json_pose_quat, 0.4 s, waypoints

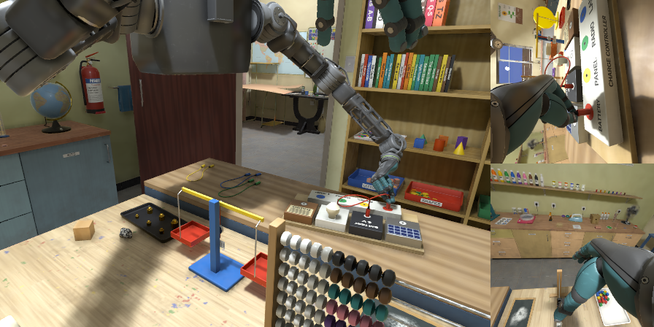R 617 -204 566, 10 44 -89, 98 -19 2, 96, tips 15 -12 123, 21 106 124, 4 106 125, -13 107 122. L 435 478 81, 65 -25 -72, 36 93 0, 0, tips 13 -43 124, 16 -54 126, 7 -45 63, -10 -42 56. Base. Camera 801 -549 539, -69 64 -33, 68 74 2
{"right": {"position": [0.617, -0.204, 0.566], "rotation": [0.141, -0.749, -0.621, -0.182], "gripper": 0.096, "thumb": [0.015, -0.012, 0.123], "index": [0.021, 0.106, 0.124], "middle": [0.004, 0.106, 0.125], "ring": [-0.013, 0.107, 0.122]}, "left": {"position": [0.435, 0.478, 0.081], "rotation": [0.367, 0.170, 0.912, -0.069], "gripper": 0.000, "thumb": [0.013, -0.043, 0.124], "index": [0.016, -0.054, 0.126], "middle": [0.007, -0.045, 0.063], "ring": [-0.010, -0.042, 0.056]}, "base": [0.000, 0.000, 0.000]}

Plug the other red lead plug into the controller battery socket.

{"right": {"position": [0.616, -0.205, 0.566], "rotation": [0.141, -0.750, -0.621, -0.182]}, "left": {"position": [0.437, 0.480, 0.081], "rotation": [0.361, 0.171, 0.914, -0.068], "thumb": [0.016, -0.052, 0.121], "index": [0.018, -0.041, 0.121]}}
